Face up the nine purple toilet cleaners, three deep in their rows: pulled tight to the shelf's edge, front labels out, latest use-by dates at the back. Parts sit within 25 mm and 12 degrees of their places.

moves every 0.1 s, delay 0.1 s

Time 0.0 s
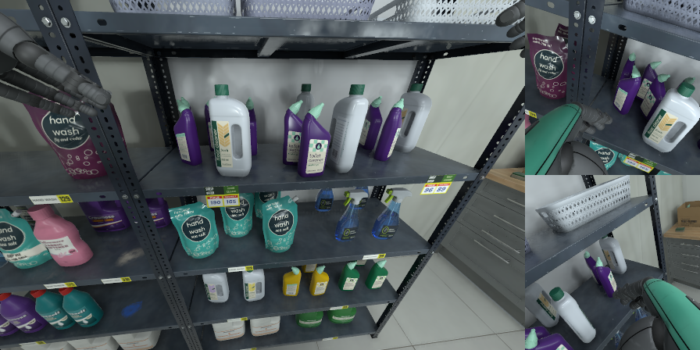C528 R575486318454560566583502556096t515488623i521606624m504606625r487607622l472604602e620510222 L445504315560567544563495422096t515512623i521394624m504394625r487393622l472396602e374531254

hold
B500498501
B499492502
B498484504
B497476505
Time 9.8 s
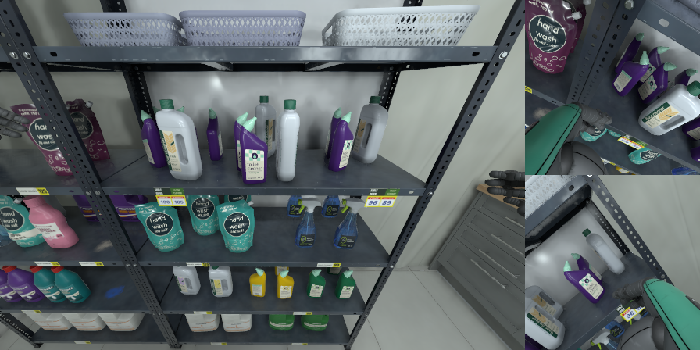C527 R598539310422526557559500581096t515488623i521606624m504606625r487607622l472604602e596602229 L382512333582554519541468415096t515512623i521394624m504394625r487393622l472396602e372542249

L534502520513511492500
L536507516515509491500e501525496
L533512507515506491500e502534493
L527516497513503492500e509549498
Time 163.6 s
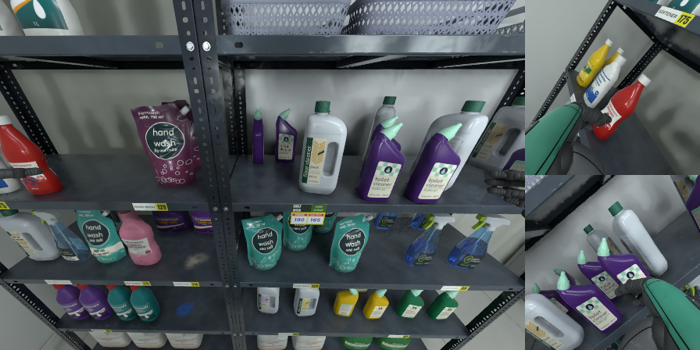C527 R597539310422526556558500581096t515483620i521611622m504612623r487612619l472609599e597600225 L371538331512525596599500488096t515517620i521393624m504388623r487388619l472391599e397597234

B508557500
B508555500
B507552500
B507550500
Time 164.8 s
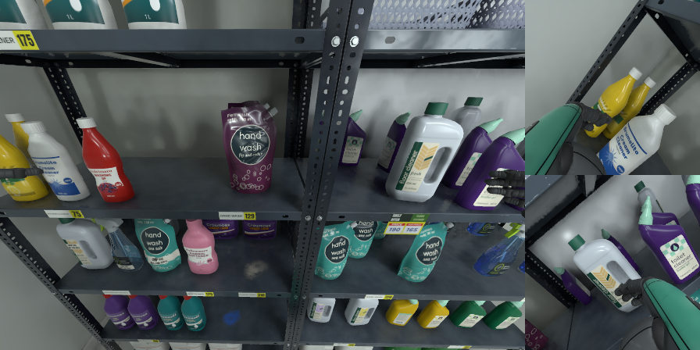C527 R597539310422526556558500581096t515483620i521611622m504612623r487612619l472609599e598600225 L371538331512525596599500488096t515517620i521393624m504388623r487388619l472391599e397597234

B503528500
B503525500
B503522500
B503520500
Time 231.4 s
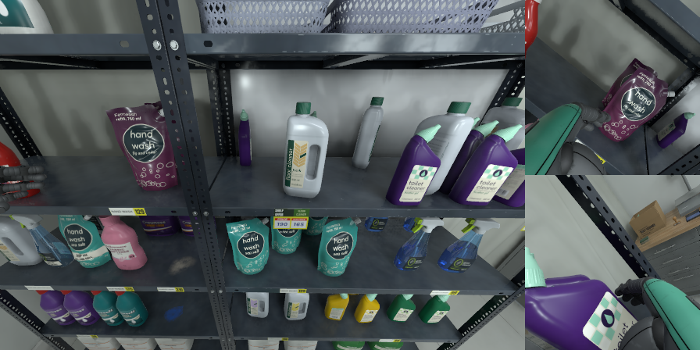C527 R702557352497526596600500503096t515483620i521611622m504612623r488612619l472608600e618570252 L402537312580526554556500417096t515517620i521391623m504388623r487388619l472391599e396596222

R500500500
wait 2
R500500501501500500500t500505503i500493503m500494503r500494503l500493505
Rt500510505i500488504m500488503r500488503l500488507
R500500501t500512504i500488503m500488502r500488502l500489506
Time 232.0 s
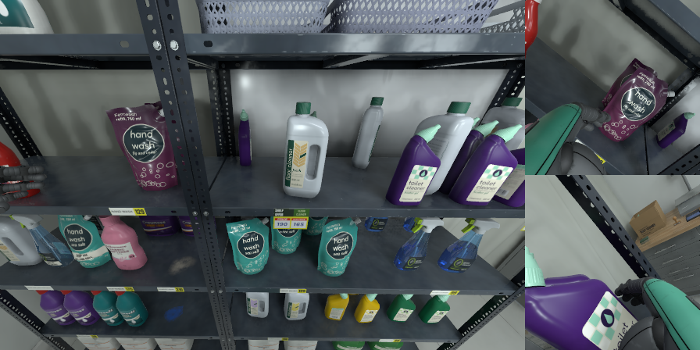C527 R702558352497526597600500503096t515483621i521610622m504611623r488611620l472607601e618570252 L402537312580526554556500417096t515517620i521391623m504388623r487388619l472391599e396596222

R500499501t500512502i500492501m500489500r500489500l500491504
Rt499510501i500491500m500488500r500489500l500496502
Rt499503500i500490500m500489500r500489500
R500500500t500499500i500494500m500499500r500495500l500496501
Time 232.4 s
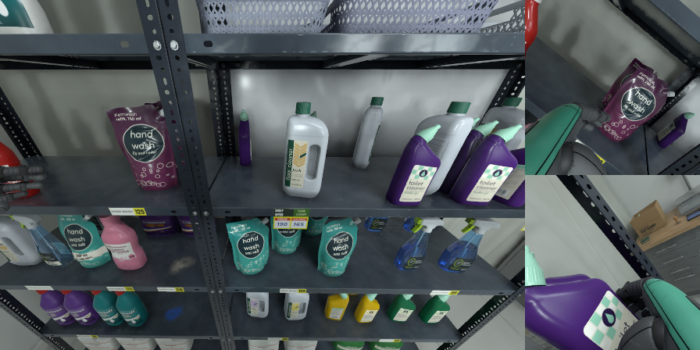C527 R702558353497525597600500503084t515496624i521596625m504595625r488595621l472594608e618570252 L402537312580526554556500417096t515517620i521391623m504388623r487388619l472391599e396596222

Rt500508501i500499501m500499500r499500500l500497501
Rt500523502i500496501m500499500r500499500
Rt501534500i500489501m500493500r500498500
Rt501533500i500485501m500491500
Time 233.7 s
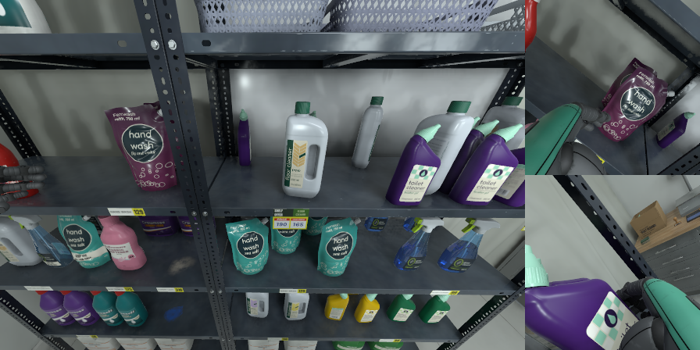C527 R699554348497526597600500503078t514499625i521592625m503593625r487593622l472591609e617572249 L402537312580526554556500417096t515517620i521391623m504388623r487388619l472391599e395596221

R475476474500499500500
R472478477
R468481482t504530500i500486501m501491500r501496500
R464483485
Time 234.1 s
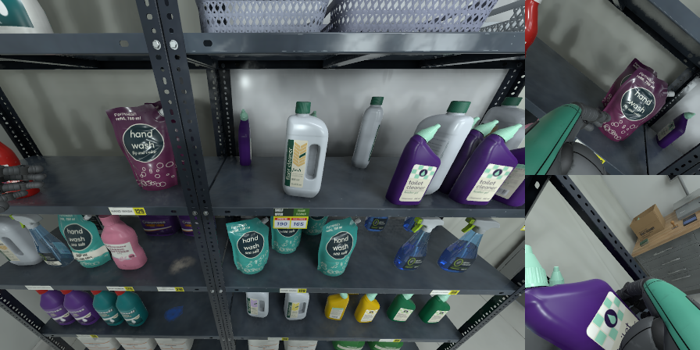C527 R689545338497526597600501503078t514499625i521592625m503593625r487593622l472591609e616578241 L402536312580526554556500417096t515517620i521391623m504388623r487388619l472391599e395596222

R460486489500500499500
R456488492
R453492494500501500500e489516493
R451495495e488515493
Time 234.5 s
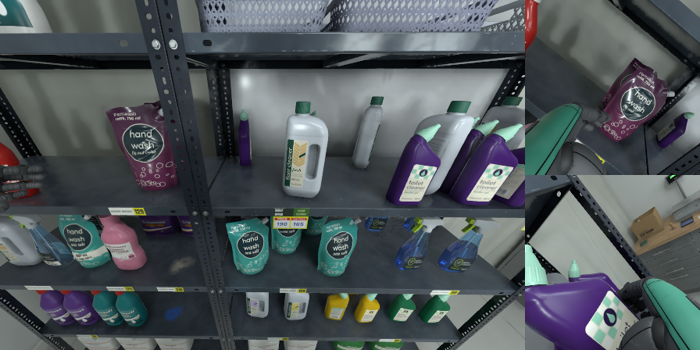C527 R672540334498526597600500502078t515500625i520593626m504594625r487594622l472591609e612585237 L402536312580526554556500417096t515517620i521391623m504388623r487388619l472391599e395596222

R451498497500500500500e487515495
R452498499500500500500e488513497
R459499500e491510499
R468498501500500500500e494506500
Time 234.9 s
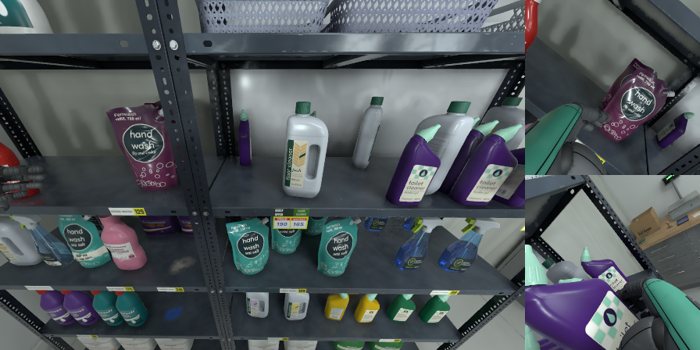C527 R653539332499526597600500500078t515500625i520593626m504594625r488594622l472591609e606592235 L402537312580526554556500417096t515517620i521391623m504388623r487388619l472391599e395596222

R482498501e497503500
R493498500e500501500
hold
hold
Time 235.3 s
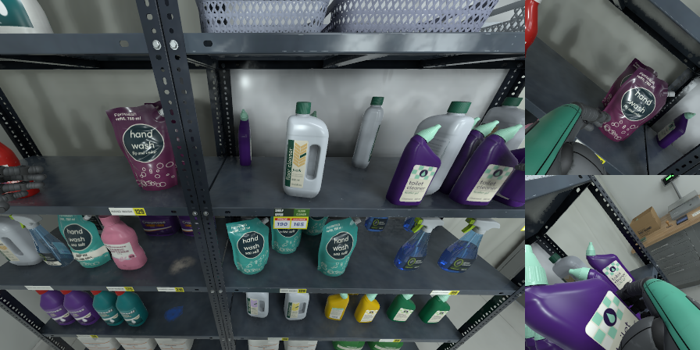C527 R646539333500526597600500500078t515500625i520593626m504594625r488594622l472591609e605593235 L402537312580526554556500417096t515517620i521391623m504388623r487388619l472391599e396595222

hold
hold
hold
R499497499
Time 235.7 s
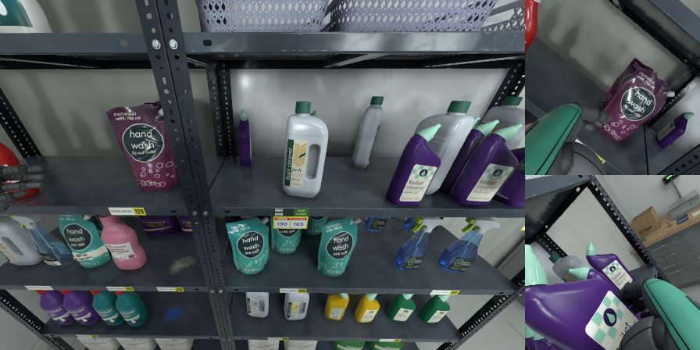C527 R646539333499526597600500501078t515500625i520593626m504594625r488594622l472591609e605593235 L402536312580526554556500417096t515517620i521391623m504388623r487388619l472391599e395596222

hold
hold
hold
B499498500
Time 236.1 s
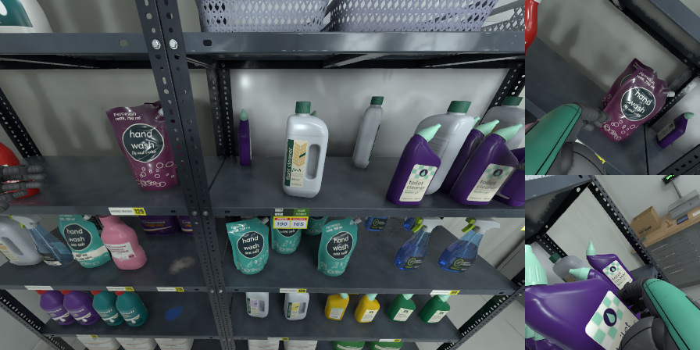C527 R646539333499526597600500501078t515500625i520593626m504594625r488594622l472591609e605593235 L402536312580526554556500417096t515517620i521391623m504388623r487388619l472391599e395596222

B495493500
B490486500
B485478501
B481472501
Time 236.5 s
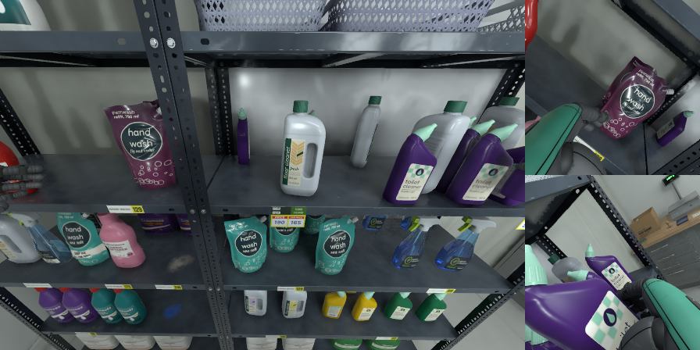C528 R646538333499526596600500501078t515500625i520593626m504594625r488594622l472591609e605593235 L402537312580526554556500417096t515517620i521391623m504388623r487388619l472391599e396595221

B479468501
B477466500
B477466501
B479469501
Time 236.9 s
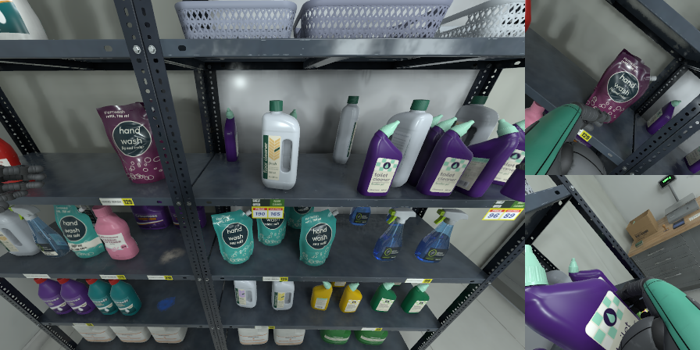C527 R646539333499526597600500501078t515500625i520593626m504594625r488594622l472591609e603593237 L402536312580526554556500417096t515517620i521391623m504388623r487388619l472391599e393596223

B483474501
B487480500
B492487500
hold
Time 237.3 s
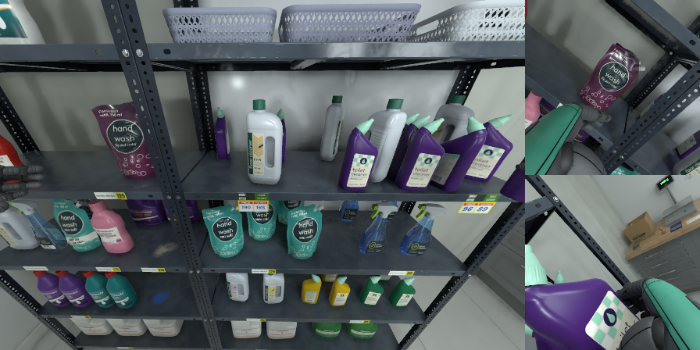C527 R646539333499526597600501501078t515500625i520593626m504594625r488594622l472591609e603593236 L402536312580526554556500417096t515517620i521391623m504388623r487388619l472391599e394596223

hold
hold
hold
hold
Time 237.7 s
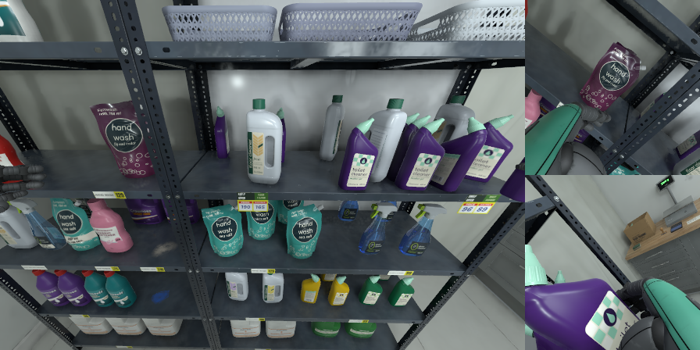C528 R646539333499526597600500501078t515500625i520593626m504594625r488594622l472591609e606593235 L402537312580526554556500417096t515517620i521391623m504388623r487388619l472391599e396595221

hold
hold
hold
Rt504528499i499484500
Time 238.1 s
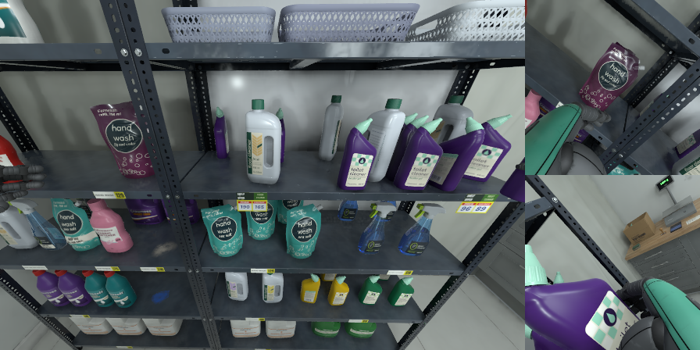C527 R646539333499526597600500501078t515500625i520593626m504594625r488594622l472591609e605593236 L402536312580526554556500417096t515517620i521391623m504388623r487388619l472391599e395596222

hold
R497500500
R490505502
R481511505
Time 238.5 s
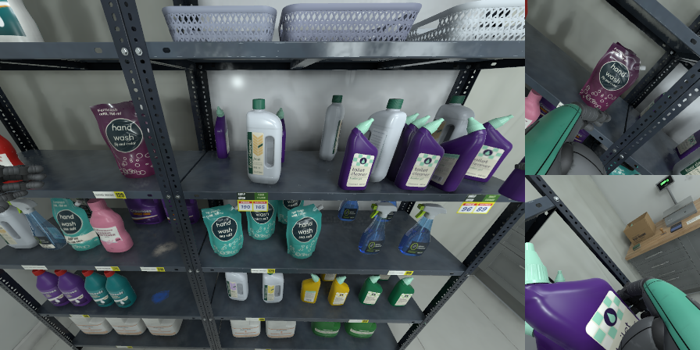C527 R645539333499526597600500501078t516500625i520593625m504593625r488593622l472591609e605593235 L402536312580526554556500417096t515517620i521391623m504388623r487388619l472391599e395596222

R470517509t502529499r501495500
R461521512500501500500e485513497
R455521514e485512498
R453519514e485511502
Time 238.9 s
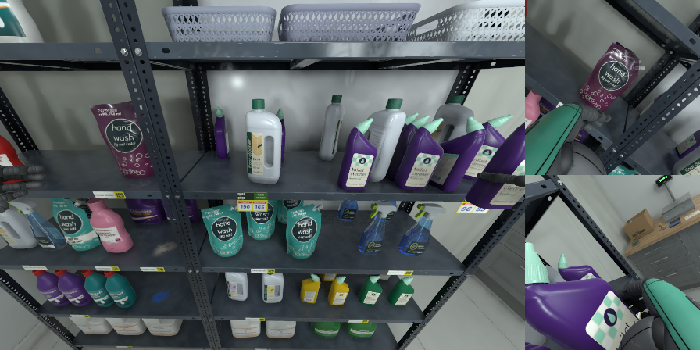C527 R632548337500526597600500499078t516500625i520593625m504593625r488593622l472591609e600598234 L402536312580526554556500417096t515517620i521391623m504388623r487388619l472391599e395596222

R452515515500500500500e487509508
R452511515t501529499e489507514
R451505516500500500500e490504520
R449501516e490502525
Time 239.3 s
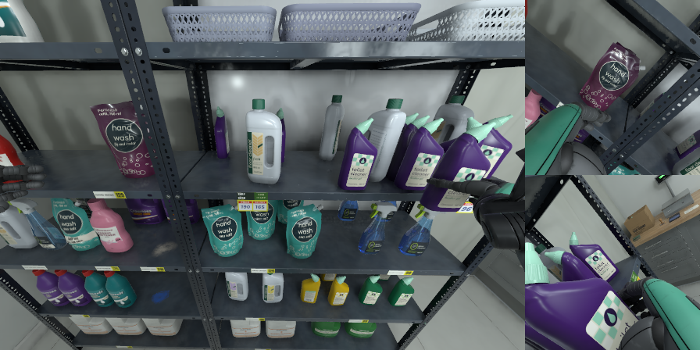C527 R612554344501526597600500499078t515500625i520593625m504593625r488593621l472591609e594602237 L402536312580526554556500417096t515517620i521391623m504388623r487388619l472391599e395595222

R449498516500500500500e489500529
R451498516e486500530
R455498515499500500500e484500529
R461498513e484499525
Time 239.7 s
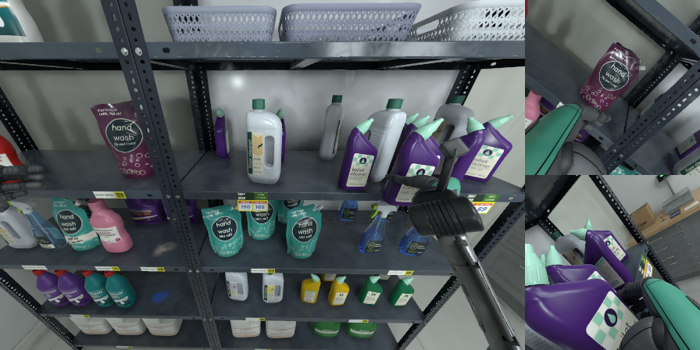C527 R590554351502526597600500498078t515500625i520592625m504593625r488593621l472591609e589603249 L402536312580526554556500417096t515517620i521391623m504388623r487388619l472391599e395596222

R470499510500500500500e487499519
R479499508
R489499504500500500500
hold
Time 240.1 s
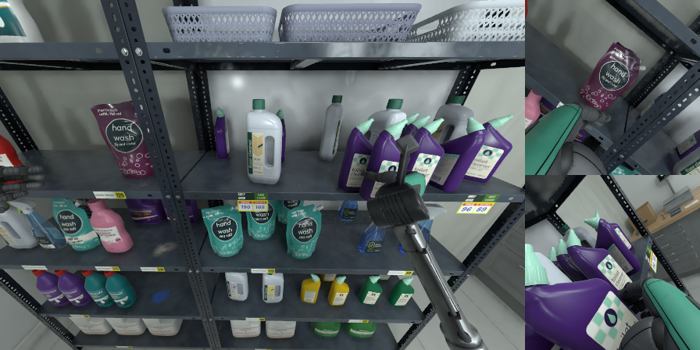C527 R579554355503526597600500497078t515500625i520592625m504593625r488593621l472591609e583603258 L402537312580526554556500417096t515517620i521391623m504388623r487388619l472391599e396596221

hold
hold
hold
R500499499
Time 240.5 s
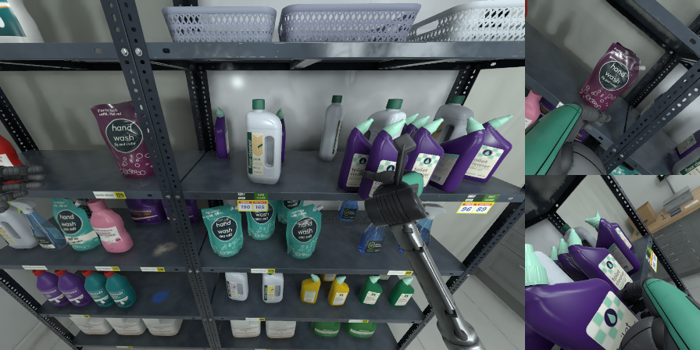C527 R579554355503526597600500497078t515500625i520592625m504593625r488593621l472591609e582603259 L402537312580526554556500417096t515517620i521391623m504388623r487388619l472391599e395596222

hold
R501499499
hold
R500499499
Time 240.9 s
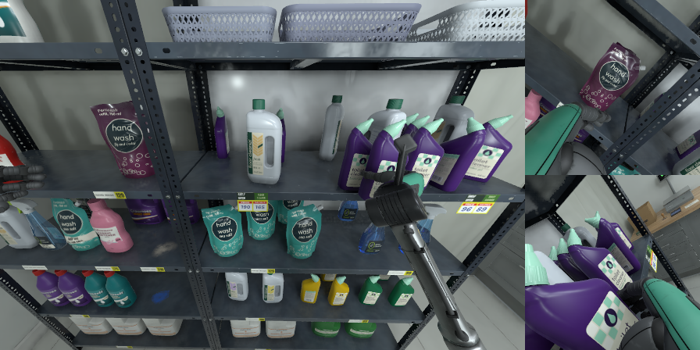C527 R579554355502526597600500497078t515500625i520592625m504593625r488593621l472591609e582603258 L402537312580526554556500417096t515517620i521391623m504388623r487388619l472391599e395596222

hold
R498499500
R493499502i501485500
R488499505
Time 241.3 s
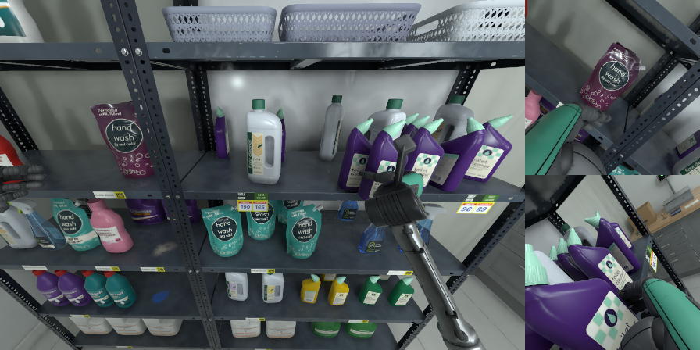C527 R578554355503526597600500497078t515500625i520592625m504593625r488593621l472591609e582603258 L402537312580526554556500417096t515517620i521391623m504388623r487388619l472391599e395596222

R486498507
R487499509
R490499511
R494500512
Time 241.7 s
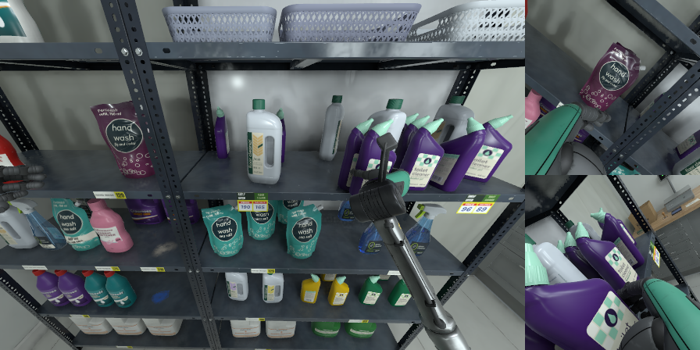C527 R573555359503526597600500497078t515500625i521592625m504593625r488593621l472591609e579602262 L402537312580526554556500417096t515517620i521391623m504388623r487388619l472391599e396596222

R498499513e499495510
R499500514500500500500
R500500515
R500501516
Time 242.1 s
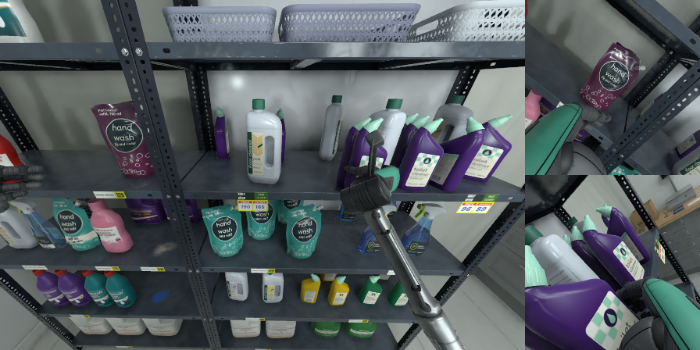C527 R572555365503526597600500497078t514500625i521592625m504593625r488593621l472591609e577601266 L402536312580526554556500417096t515517620i521391623m504388623r487388619l472391599e395596222

R500500516t504529500m500490500r500495501
R500501516
R500501515
R500501512
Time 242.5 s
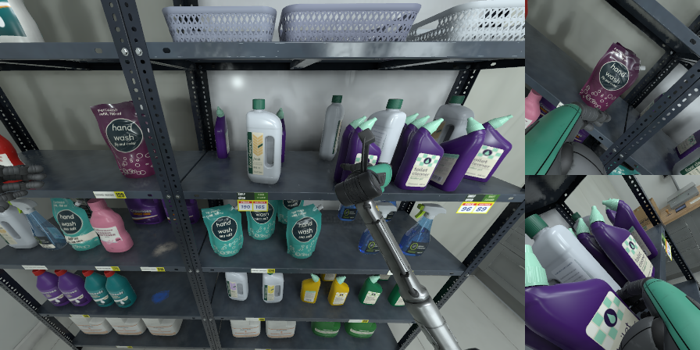C527 R572556372503526596600500497078t515500625i520592625m503593625r488593622l472591609e576599269 L402536312580526554556500417096t515517620i521391623m504388623r487388619l472391599e395596222

R500503507
R500504502
R500503500
hold
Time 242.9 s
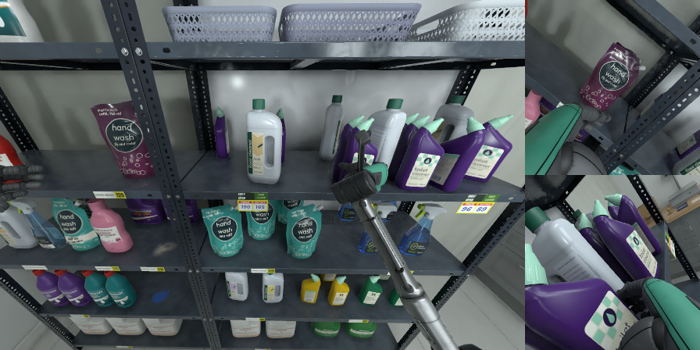C527 R572557374503526597600500497078t516499625i521592625m504593626r488593622l472591609e575599270 L402536312580526554556500417096t515517620i521391623m504388623r487388619l472391599e395596222

hold
hold
R501502499t500521501i499490501m500494500r500498500
Rt499506501i500497501m500498500r500499500
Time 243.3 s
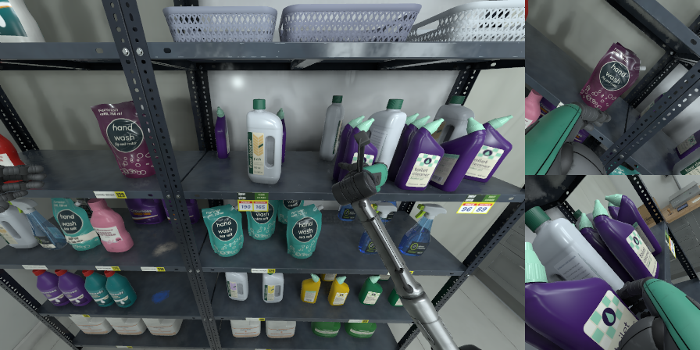C527 R572557374503526597600499497078t518499625i521592625m504592626r488592622l472591609e575599270 L402537312580526554556500417096t515517620i521391623m504388623r487388619l472391599e396596222

R500501498t499500500i500501500m500501500r500501500l500501500
Rt499500500i500501500m500502500r500502500l500502500
R500500498t500500501i500502499m500502500r500503500l500502499
R500499496t500500501i500502500m500503500r500503500l500502499e503499500
